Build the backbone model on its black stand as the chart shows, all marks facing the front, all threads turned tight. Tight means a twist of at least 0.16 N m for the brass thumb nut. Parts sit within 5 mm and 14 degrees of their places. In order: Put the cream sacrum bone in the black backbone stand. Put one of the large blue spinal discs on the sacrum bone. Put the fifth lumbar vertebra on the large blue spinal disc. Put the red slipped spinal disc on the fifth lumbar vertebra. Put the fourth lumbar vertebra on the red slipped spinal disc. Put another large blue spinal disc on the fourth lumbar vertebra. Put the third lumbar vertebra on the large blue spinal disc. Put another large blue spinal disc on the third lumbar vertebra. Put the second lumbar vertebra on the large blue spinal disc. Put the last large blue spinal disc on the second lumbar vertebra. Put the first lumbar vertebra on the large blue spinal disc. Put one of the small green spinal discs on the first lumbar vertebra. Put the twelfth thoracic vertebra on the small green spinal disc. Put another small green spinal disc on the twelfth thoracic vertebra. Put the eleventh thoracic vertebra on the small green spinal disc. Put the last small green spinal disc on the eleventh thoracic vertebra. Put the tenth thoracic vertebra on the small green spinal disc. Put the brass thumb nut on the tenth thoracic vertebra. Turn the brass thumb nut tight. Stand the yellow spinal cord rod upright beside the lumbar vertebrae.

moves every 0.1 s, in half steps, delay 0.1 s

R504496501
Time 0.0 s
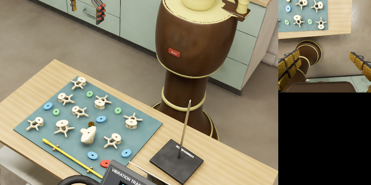C545 R456767631499600500417500556132e527623647

B503498500
B511493500
R500498500 B520487500
B526483500
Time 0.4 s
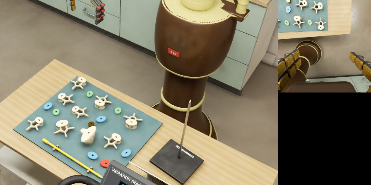C545 R454767630499600499417500556132e525623646

B525483500
B518488500
hold
hold
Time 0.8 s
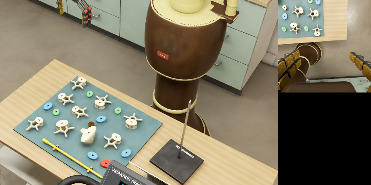C545 R442768625500600500417500556132e515623642

hold
hold
hold
hold
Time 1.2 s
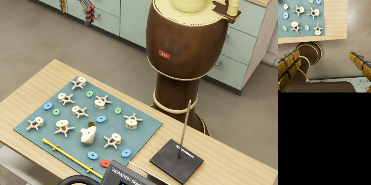C545 R444767626499600500417500556132e515623642

hold
hold
hold
hold
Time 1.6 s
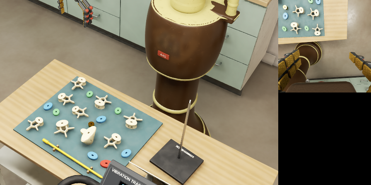C545 R443768626500600500417500556132e515623642

hold
R500502500
R502510501e495516497
R504522501e497528498
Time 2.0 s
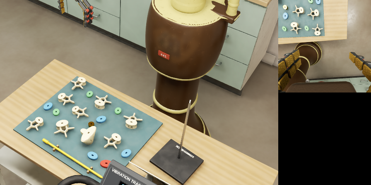C545 R443768626500600500417500556132e515623642

R506532502e498540499
R504540501e495546497
R503552499e489552495
R503552499e489552495
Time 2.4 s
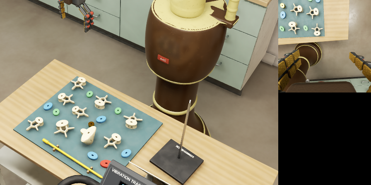C545 R444776626500600500417500556132e515630642

R502546501e492548497
R502536501e498544499
R504536501e498544499
R504540501e497546498
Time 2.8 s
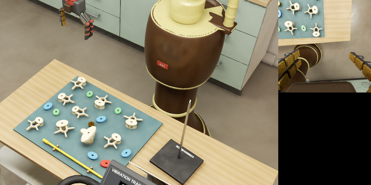C545 R443786626500600500417500556132e514639642

R504540501e495546497
R502536501e497544498
R502536501e497544498
R502538501e497544498
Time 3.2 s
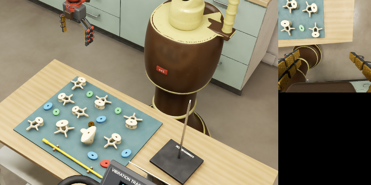C545 R443795626500600500417500556132e514650642

R504540501e495546497
R503538499e495544497
R503538499e495544497
R502536501e497544498
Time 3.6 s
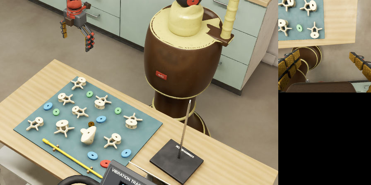C545 R443804626500600500417500556132e514658642

R503538502e497546498
R503538502e497544498
R504536501e497542498
R503532499e498540499
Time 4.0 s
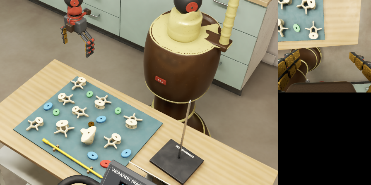C545 R444811626500600500417500556132e514665642

R503524499e503538499
R502512501e503526499
hold
hold
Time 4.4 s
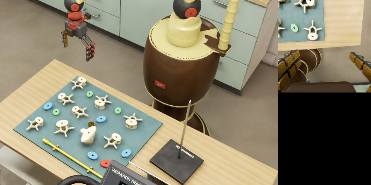C545 R444816626500600500417500556132e515672642

hold
R503500499
hold
R504498498500500500478
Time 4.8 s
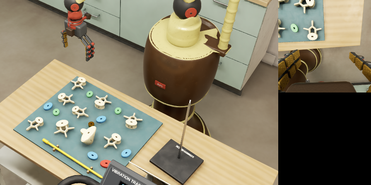C545 R443816626500600500417500556132e515672642

R505498489500504500500
R509498472500510500500
R513498447500522500500
R519500424500530500500
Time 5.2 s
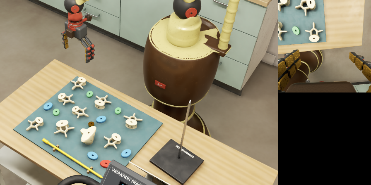C545 R445816620500600500422500562129e515672640

R522500404500536500500
R523500398499538502500
R524500397499540502500
R524502397500540500500
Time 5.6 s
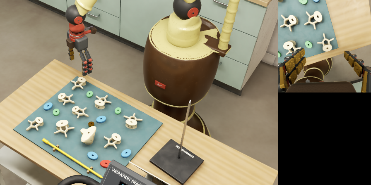C545 R448817603499600500438499579110e516673633

R524502397498540499500
R523502395497540501500
R524502397497540501500
R525500395497540501500
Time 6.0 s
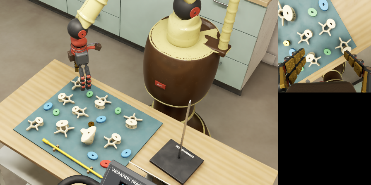C545 R453818581499600501463499593110e516675623

R524502397498540499500
R523502395500540500500
R523502395500540500500
R523502395497540501500
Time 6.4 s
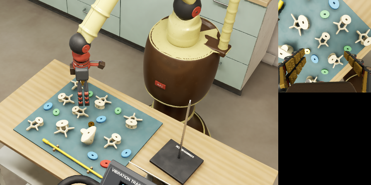C545 R457819560500600501491499600110e517679612

R524500397497540501500
R523500398497540501500
R523502398497540501500
R522508404497540501500
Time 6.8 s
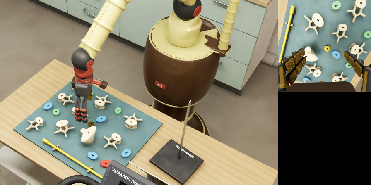C545 R462819538500600501520499598110e518684600

R517518418497538501500
R513528439497534501500
R509532468498526499500
R503526488497516501500
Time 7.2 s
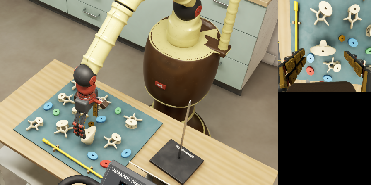C545 R465824523500600501544499590110e518692590

R500514500497508501500
hold
hold
hold
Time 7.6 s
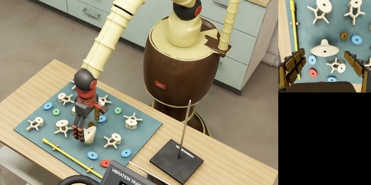C545 R465827522500600500549500587110e517694588

hold
hold
R502496504
R501494506
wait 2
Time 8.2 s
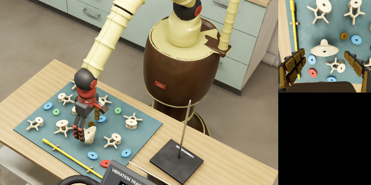C545 R465827522500600500549500587110e517694588

hold
R499506502
R501518503
R499532504
R501538503500502500500
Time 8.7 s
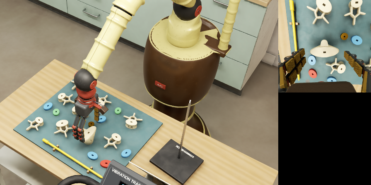C545 R465829522500600500549500587110e516695588

R501530503
R502520501
R501506503
hold
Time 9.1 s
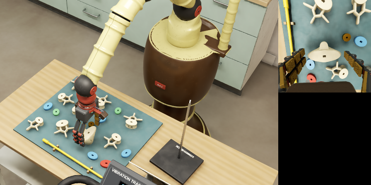C545 R465835522500600500550500587110e515698586

R499496502
R499498502500500500479
hold
hold
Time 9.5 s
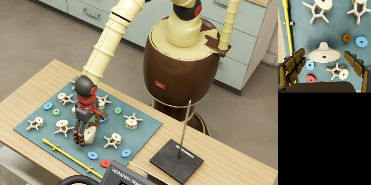C545 R465836522500600500550500587110e515699586

hold
hold
hold
hold
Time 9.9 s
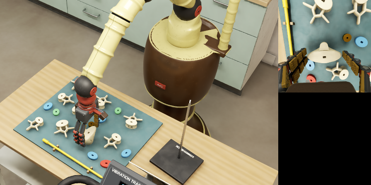C545 R465836522500600500550500587094e515699586

R502496501
R502494501
R501486503
R501474503
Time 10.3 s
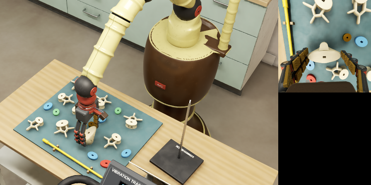C545 R465836522500600500550500587093e515699586

R501454503
R501440503
R499444502
R501462503
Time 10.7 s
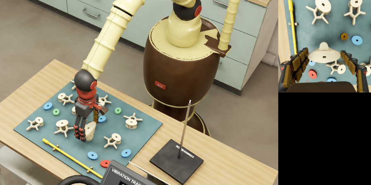C545 R465827522500600500550500587093e517694588

R501482503
hold
hold
hold
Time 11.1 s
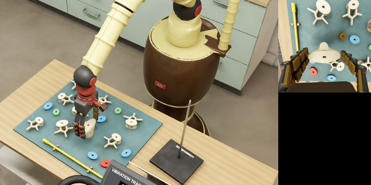C545 R465824522500600500550500587093e517692589

hold
R509484501500496500500
R518468498500490500500
R534440491500480500500
R545418489500472500500
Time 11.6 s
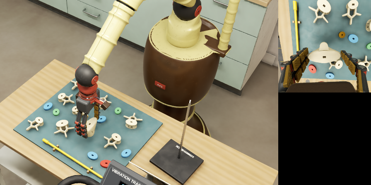C545 R468820522500600500546500589093e519691590

R555400486500466500500
R560396484501464498500
R560394484501462498500
R560394484501462498500
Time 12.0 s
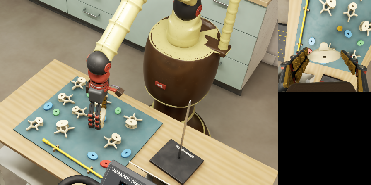C545 R479801519499600500524500597093e528681595

R560394484499462497500
R560392484499464497500
R560394484501464498500
R559392483500462500500
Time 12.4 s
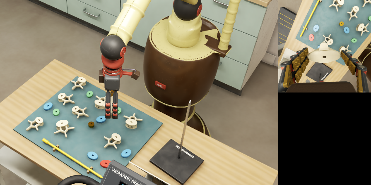C545 R491781515500600500497500600093e538672600

R560394484501462498500
R560392484501462498500
R560394484501464498500
R564396482501462498500
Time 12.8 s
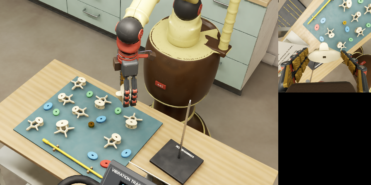C545 R504760512499600500471500596093e545667605

R571406482501460498500
R581418479498460499500
R592438476498460499500
R600456474501460498500
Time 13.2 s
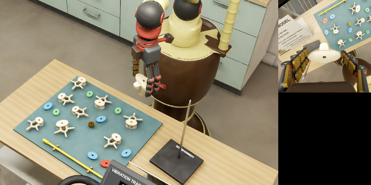C545 R519742507499600500446500584093e552663607

R603480474501460498500
R596494474499464497500
R571502482499474497500
R546502492498484499500
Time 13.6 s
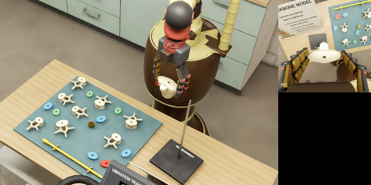C545 R539739501500600500426499567093e558663605

R520500499
R506496502
hold
hold
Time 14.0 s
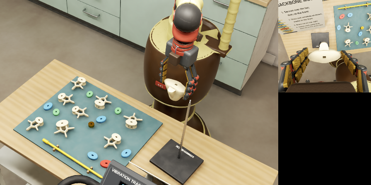C545 R544740500500600500423500563093e560663604

hold
R512496508
R526494512
R550492516500498500500
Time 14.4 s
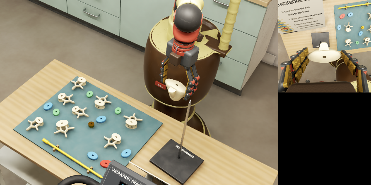C545 R545740501500600500423500563093e560663604

R565492518
R565500518
R550508516
R527518510
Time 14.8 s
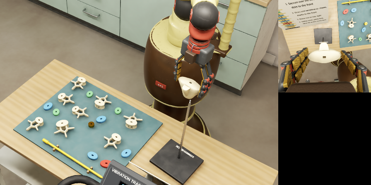C545 R557740503499600500422500563093e564662608

R510524507
R499524504
R498520503
R499516504
